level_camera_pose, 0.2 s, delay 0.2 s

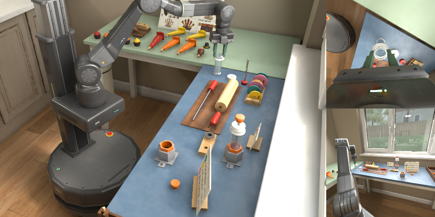R 288 736 1495, -1 100 0, 99 1 13, 37. Camera 852, 0 58 81, 100 0 0
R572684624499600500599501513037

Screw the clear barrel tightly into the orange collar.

R574670605500600500597500524031
